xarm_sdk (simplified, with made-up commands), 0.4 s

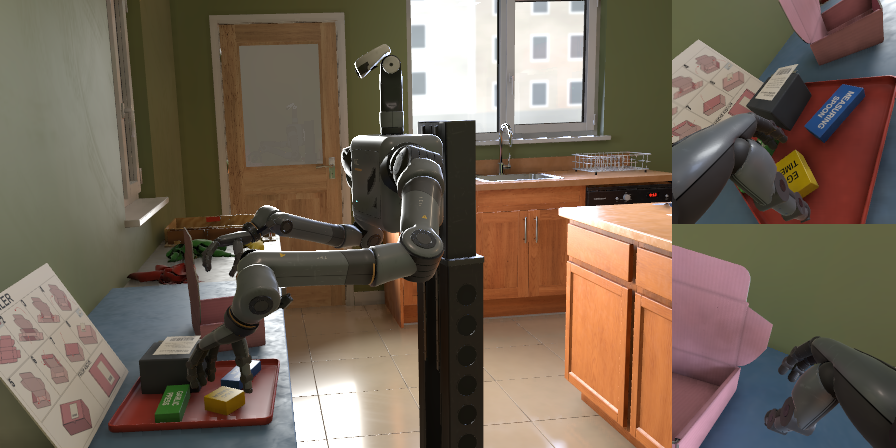R 506 -222 930, 36 37 -86, 93 -12 34, 52, tips 17 12 124, 27 81 125, 6 81 125, -16 81 121. L 584 431 854, 0 0 -100, -67 74 0, 85, tips 17 4 124, 28 -97 125, 6 -98 125, -17 -99 121. Base. Camera 720 1641 1351, -29 -94 -16, -95 30 -4
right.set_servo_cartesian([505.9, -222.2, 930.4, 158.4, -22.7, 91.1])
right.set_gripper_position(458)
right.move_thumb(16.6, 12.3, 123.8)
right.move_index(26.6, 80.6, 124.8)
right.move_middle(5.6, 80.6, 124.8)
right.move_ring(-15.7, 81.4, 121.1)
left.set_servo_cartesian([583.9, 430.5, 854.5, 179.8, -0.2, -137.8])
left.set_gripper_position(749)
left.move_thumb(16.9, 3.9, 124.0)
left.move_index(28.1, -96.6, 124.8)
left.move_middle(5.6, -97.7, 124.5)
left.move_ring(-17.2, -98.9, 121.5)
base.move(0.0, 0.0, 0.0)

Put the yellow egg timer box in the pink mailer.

right.set_servo_cartesian([506.0, -222.1, 930.1, 158.4, -22.7, 91.1])
right.set_gripper_position(455)
right.move_thumb(16.7, 12.4, 123.8)
right.move_index(26.4, 80.0, 124.8)
right.move_middle(5.6, 80.2, 124.9)
right.move_ring(-16.1, 81.2, 121.1)
left.set_servo_cartesian([583.4, 431.6, 828.1, 179.8, -0.2, -137.1])
left.set_gripper_position(424)
left.move_thumb(16.9, -15.0, 123.8)
left.move_index(26.3, -76.2, 124.7)
left.move_middle(5.6, -77.5, 124.5)
left.move_ring(-15.5, -80.0, 121.3)
